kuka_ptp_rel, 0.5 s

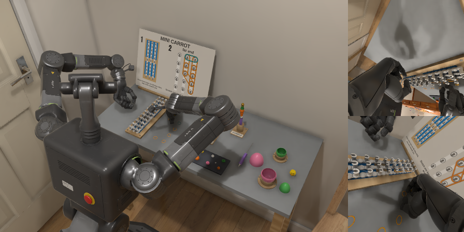R joints 122 21 -123 104 67 -33 59, 526 14 9, 2 2 -100, 74 67 3, 4, tips 18 33 106, 18 61 108, 7 43 75, -10 40 66, -21 39 60. L joints -56 135 47 83 153 -81 107, 479 187 61, -25 -93 -28, 38 -36 85, 1, tips 18 -35 106, 18 -59 108, 6 -43 74, -10 -40 66, -22 -39 59. Torso joints 168. Base. Camera -419 -680 1132, 59 42 -69, 54 -84 -5

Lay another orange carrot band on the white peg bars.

R: PTP_REL {A1 -1.58, A2 -0.29, A3 -0.29, A4 -0.27, A5 -2.71, A6 0.19, A7 1.74}
L: GRIP(1.1)
